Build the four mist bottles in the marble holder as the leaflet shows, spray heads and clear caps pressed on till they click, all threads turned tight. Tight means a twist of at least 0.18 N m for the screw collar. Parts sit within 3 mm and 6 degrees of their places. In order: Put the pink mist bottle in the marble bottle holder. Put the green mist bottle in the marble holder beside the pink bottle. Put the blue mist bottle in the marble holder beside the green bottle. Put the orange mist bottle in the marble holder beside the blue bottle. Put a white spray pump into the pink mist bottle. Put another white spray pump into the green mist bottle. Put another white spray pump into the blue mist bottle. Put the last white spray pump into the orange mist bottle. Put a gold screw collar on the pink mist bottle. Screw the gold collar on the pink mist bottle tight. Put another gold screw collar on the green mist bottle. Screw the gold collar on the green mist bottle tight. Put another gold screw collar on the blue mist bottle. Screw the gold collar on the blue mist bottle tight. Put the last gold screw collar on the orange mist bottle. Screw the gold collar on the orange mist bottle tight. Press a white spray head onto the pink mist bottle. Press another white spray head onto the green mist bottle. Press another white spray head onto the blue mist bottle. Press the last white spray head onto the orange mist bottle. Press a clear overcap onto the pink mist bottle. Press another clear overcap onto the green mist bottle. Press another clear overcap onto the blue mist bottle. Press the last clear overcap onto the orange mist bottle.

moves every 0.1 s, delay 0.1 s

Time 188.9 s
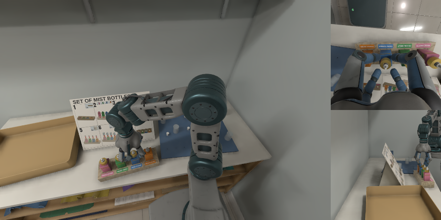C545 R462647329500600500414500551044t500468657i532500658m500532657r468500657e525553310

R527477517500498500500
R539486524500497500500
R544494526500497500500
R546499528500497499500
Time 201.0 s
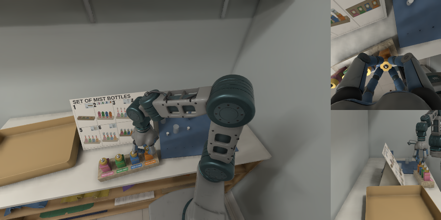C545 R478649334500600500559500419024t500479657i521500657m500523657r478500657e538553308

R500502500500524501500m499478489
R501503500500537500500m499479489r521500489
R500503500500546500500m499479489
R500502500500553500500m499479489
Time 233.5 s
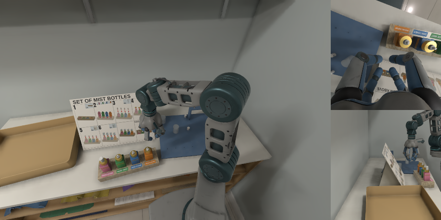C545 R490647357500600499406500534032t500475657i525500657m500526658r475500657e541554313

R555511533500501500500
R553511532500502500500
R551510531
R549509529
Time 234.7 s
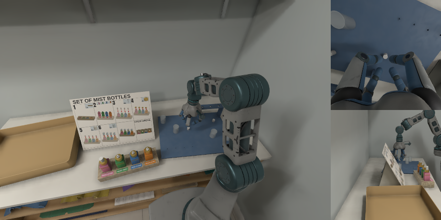C545 R539661385500600500407500537032t500475657i525500657m500526658r474500657e554559325

R500503500
hold
hold
hold
hold
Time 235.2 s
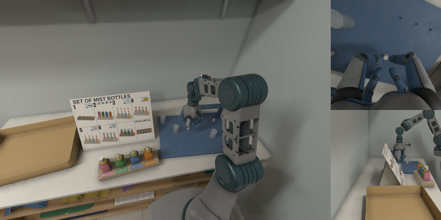C545 R539662385500600500407500537032t500475657i525500657m500526658r474500657e554560326

hold
R500509499
R501519499
R501523500
R500521500
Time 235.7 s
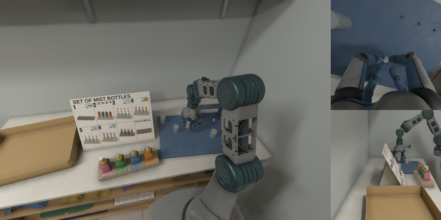C545 R539669385500600500407500537032t500475657i525500657m500526658r474500657e553561328

R500517499
R500513499
R500507500
hold
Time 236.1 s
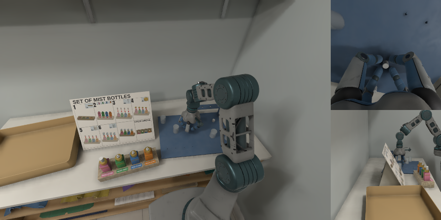C545 R539674385500600500407500537032t500475657i525500657m500526658r474500657e553563331

R500500500
hold
Rt500506500i494500500m500493500r505500501
Rt500512500i488500500m500487500r511500501
Rt500511500i488500500r511500500
Rt500503499i496500498m500495498r504500498
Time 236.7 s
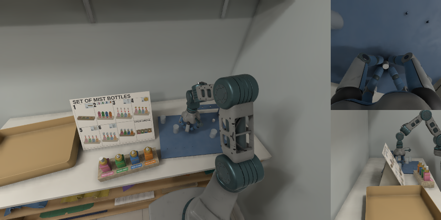C545 R539674385500600500407500537020t500480658i520500658m500520658r479500658e553563331

Rt500506496i491500495m500489494r510500495
Rt500511493i484500490m500482489r517500490
R500498500t500513493i481500489m500479488r520500489
R499489499i482500490
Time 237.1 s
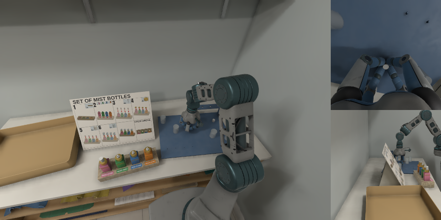C545 R539674385500600500407500537011t500485656i514500656m500515657r484500657e553563331

R496478498
R487470492
R476467485
R466471478
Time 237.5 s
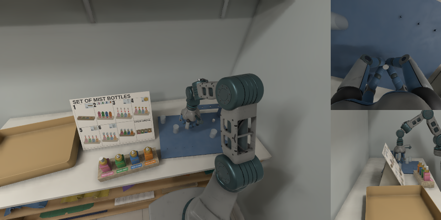C545 R535664383500600501407500537011t500485656i514500656m500515657r484500657e552558324

R461478474
R457482472499500500500
R454483470
R452483468
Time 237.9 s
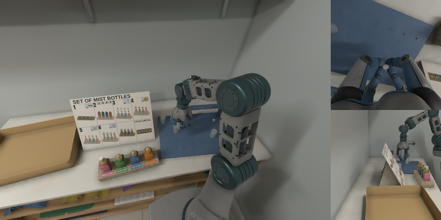C545 R521656373500600501407500537011t500485656i514500656m500515657r484500657e549555317

R450482467
R449483466
R448485466
R448486466
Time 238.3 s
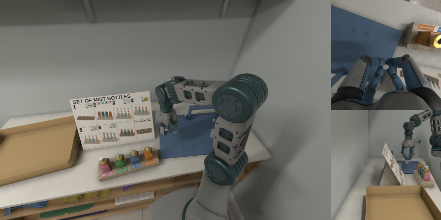C545 R497648358500600500407500537011t500485656i514500656m500515657r484500657e542553311

R448487466
R449488466
R451490468
R454492469e475504503
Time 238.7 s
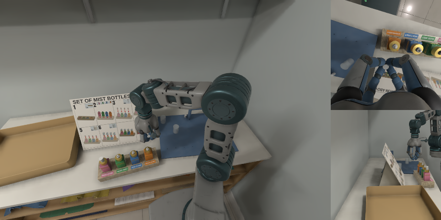C545 R474642344500600500407500537011t500485656i514500656m500515657r484500657e532553311

R456493471
R459494472
R460494474
R467496479
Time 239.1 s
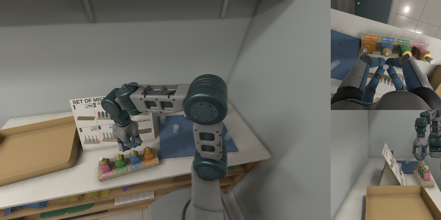C545 R456639331501600500407501537011t500485656i514500656m500515657r484500657e520555311

R477496484
R485498490
R490499494
R494499496
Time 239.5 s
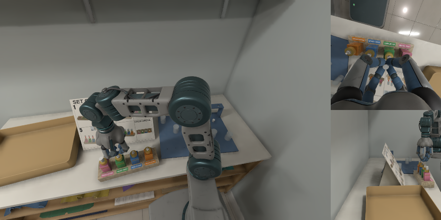C545 R446638325500600500407500537011t500485656i514500656m500515657r484500657e514556311

R496499497
hold
hold
Ri483500491
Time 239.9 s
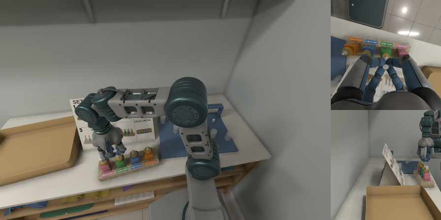C545 R445638324500600500407500537011t500485656i514500656m500515657r484500657e513556311

hold
hold
hold
hold
R500508501
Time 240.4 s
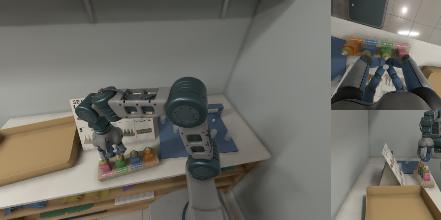C545 R445638324500600500407500537011t500485656i514500656m500515657r484500657e513556311

R500516501
R500518500
R500514500
R500511500
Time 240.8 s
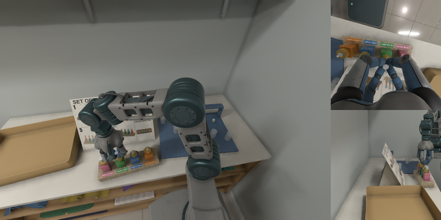C545 R445644325500600500407500537011t500485656i514500656m500515657r484500657e512556311

R500509500
R501511500
R501512500
R500510500
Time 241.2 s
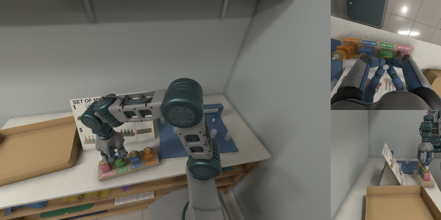C545 R444646325499600500407500537010t500485656i514500656m500515657r484500656e511557311

Ri482500490
R500504501
R501501501
R501500500
hold
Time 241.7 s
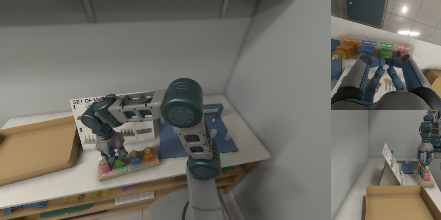C545 R445646325500600500407500537011t500485656i514500656m500515657r484500656e511557311

R500501500
hold
Rt500495500i504500500m500503500r496500500
Rt500495499m500504500
Rt500495499
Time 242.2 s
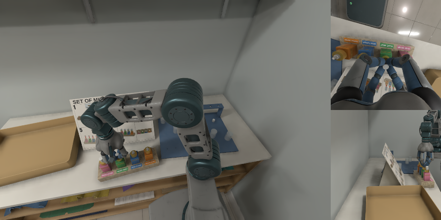C545 R445646325500600500407500537016t500482656i517500656m500517657r482500656e511557311

Rt500496500i504500500m500504500r496500500
Rt500499501m500504500r495500501
Rt500499502i504500500r493500502
Ri505500501m500504500r492500503
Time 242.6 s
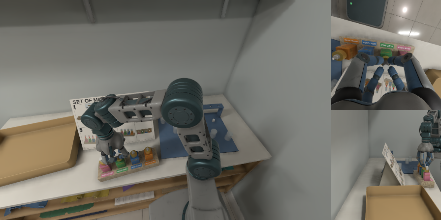C545 R445646325500600500407500537023t500479656i520500656m500521657r478500657e511557311

Ri506500501r492500502
Rm500504499r493500501
Rm500504500r493500501
Rm500505500r493500501
